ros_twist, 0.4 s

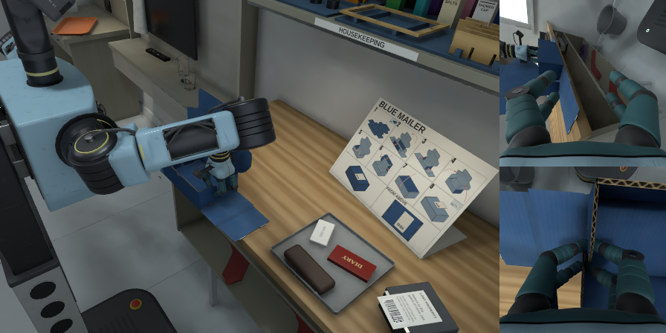R 415 -100 888, 2 -2 -100, -12 99 -2, 0, tips 18 2 127, 19 15 127, -19 7 125, -19 -7 124. L 269 286 868, 16 -90 -40, -30 34 -89, 74, tips 19 45 131, 19 -45 131, -19 -45 131, -19 45 131. Base. Camera -59 -806 1642, 51 61 -61, 79 -61 4

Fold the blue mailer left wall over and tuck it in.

right_twist: {linear: {x: 0.000, y: 0.000, z: 0.000}, angular: {x: 0.00, y: 0.00, z: 0.00}}
right_gripper: {position: 0.000}
right_thumb: {thumb_x: 0.000, thumb_y: 0.000, thumb_z: 0.000}
right_index: {index_x: 0.000, index_y: 0.000, index_z: 0.000}
right_middle: {middle_x: 0.000, middle_y: 0.000, middle_z: 0.000}
right_ring: {ring_x: 0.000, ring_y: 0.000, ring_z: 0.000}
left_twist: {linear: {x: 0.052, y: -0.015, z: -0.146}, angular: {x: -0.34, y: -0.12, z: 0.11}}
left_gripper: {position: 0.057}
left_thumb: {thumb_x: 0.000, thumb_y: -0.022, thumb_z: -0.002}
left_index: {index_x: 0.000, index_y: 0.023, index_z: 0.001}
left_middle: {middle_x: 0.000, middle_y: 0.027, middle_z: -0.001}
left_ring: {ring_x: 0.000, ring_y: -0.030, ring_z: 0.001}
cmd_vel: {linear: {x: 0.000, y: 0.000}, angular: {z: 0.000}}
